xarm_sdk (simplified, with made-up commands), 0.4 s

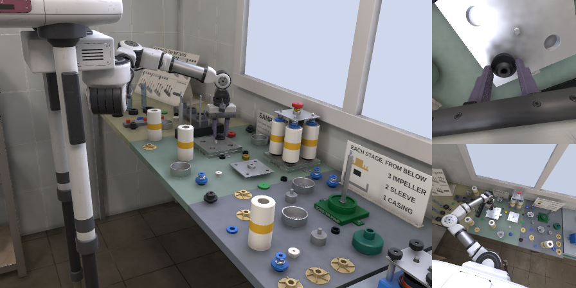R 733 183 47, 0 0 -100, -97 26 0, 37. Base. Camera -38 -1109 588, 47 80 -36, 87 -49 4
arm.set_servo_cartesian([733.3, 183.2, 46.9, -179.7, -0.2, -105.0])
arm.set_gripper_position(286)
base.move(0.0, 0.0, 0.0)

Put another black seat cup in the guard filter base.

arm.set_servo_cartesian([733.3, 184.1, 67.2, -179.7, -0.3, -105.0])
base.move(-0.1, 0.2, 0.0)
